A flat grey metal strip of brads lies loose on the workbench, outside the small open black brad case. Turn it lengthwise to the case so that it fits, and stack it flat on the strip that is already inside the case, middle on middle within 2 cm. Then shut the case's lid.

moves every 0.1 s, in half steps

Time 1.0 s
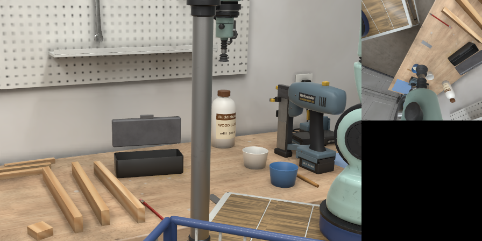C514 R520536523500600500406500535040e577455456

R500498497
R500516503500496500500
R500544508500488500500
R499570517500480500500
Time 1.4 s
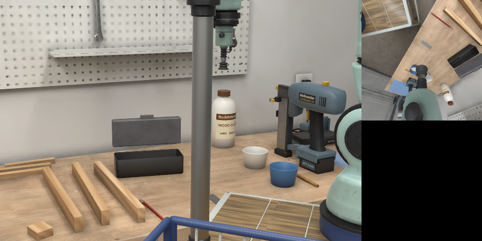C514 R520543525500600500404500529040e575455458

R499590523500476500500
R500602524500474500500
R500604524501472501500
R502602526501472501500
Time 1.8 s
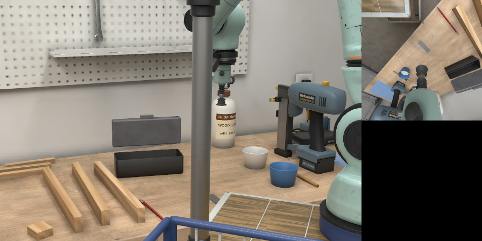C514 R520565531500600500400500508040e564457468

R500602524500472500500
R500602524500472500500
R502604523501472501500
R502604520501472501500
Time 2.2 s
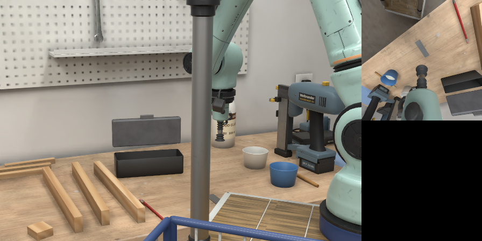C514 R520589537500600499401500487040e551464484

R501604518503472500500
R501604516503472500500
R501604513500472500500
R500592508500474500500
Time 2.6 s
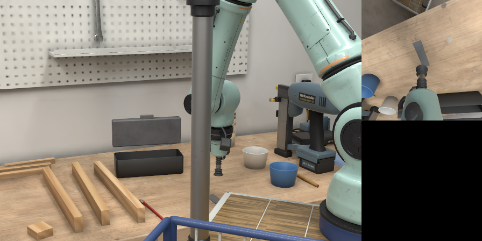C514 R520610540500600500405500468040e539477500

R501576504501480501500
R501548499501488501500
hold
R500500497
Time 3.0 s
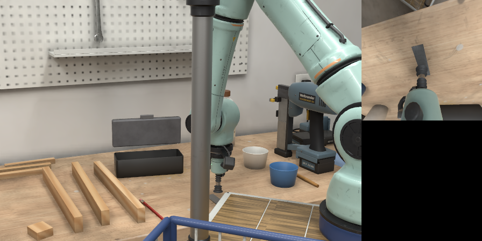C514 R520621541500600500409500458040e533485507

hold
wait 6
R500496497
hold
hold
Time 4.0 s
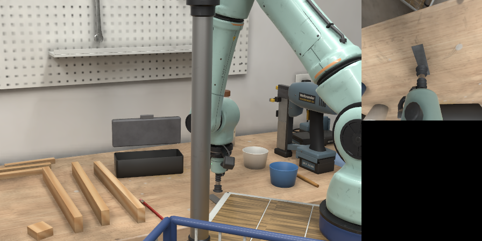C514 R520621540500600500409500459040e533484507

R501500499
R501514499500498500500
R500526500
R497526500
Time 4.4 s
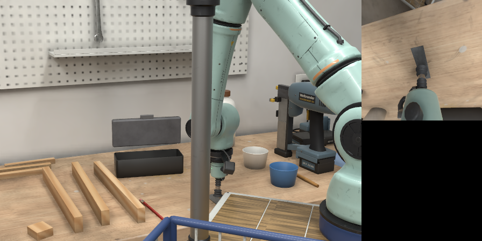C514 R520625541500600500409500458040e532487508

R499520499
R500516497
R500512497
R500506497
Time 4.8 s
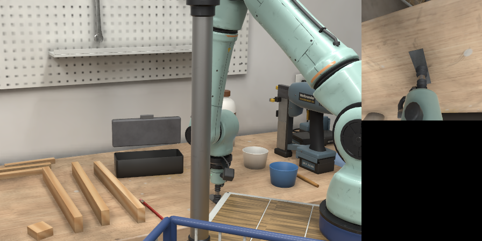C514 R520628541500600500409500458040e529490510

hold
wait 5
R500500500500500500460
hold
hold
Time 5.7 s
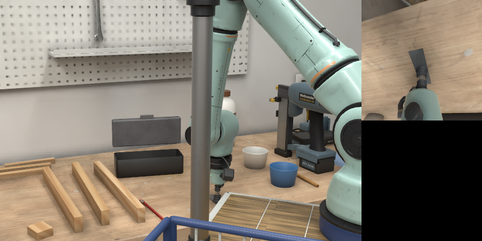C514 R520629541500600500409500458000e529490511

hold
hold
hold
hold
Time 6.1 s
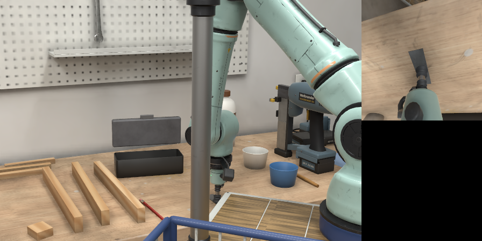C514 R520629541500600500409500458000e529490511

hold
R500488497501496499500
R500470497503488497500
R497448500506478497500
